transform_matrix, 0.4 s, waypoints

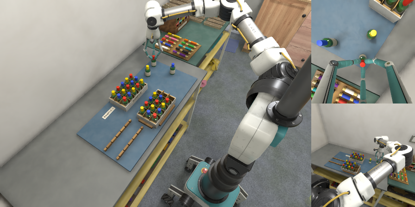R 703 -274 905, 0 0 -100, 100 9 0, 13, tips 0 -14 199, 10 6 199, -11 6 199. Base. Camera 106 448 1666, 38 -47 -80, -78 -62 0
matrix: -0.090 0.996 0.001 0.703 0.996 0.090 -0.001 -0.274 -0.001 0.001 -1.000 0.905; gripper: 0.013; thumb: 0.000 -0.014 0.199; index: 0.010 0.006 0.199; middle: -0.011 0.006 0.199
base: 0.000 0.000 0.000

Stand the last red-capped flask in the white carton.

matrix: -0.090 0.996 0.001 0.689 0.996 0.090 -0.001 -0.260 -0.001 0.001 -1.000 0.955; gripper: 0.000; thumb: 0.000 0.000 0.193; index: -0.008 -0.005 0.191; middle: 0.006 -0.004 0.191
